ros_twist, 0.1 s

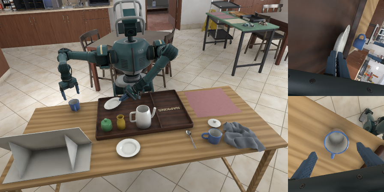R 222 -463 121, 1 0 -100, -64 77 -1, 94. L 264 -119 59, -1 -83 -56, 0 -56 83, 4. Base. Camera 1436 -107 863, -82 11 -56, 16 99 -4

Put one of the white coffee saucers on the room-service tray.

right_twist: {linear: {x: 0.000, y: 0.000, z: 0.000}, angular: {x: 0.00, y: 0.00, z: 0.00}}
right_gripper: {position: 0.094}
left_twist: {linear: {x: 0.001, y: -0.006, z: -0.024}, angular: {x: 0.00, y: 0.00, z: 0.00}}
left_gripper: {position: 0.004}
cmd_vel: {linear: {x: 0.000, y: 0.000}, angular: {z: 0.00}}
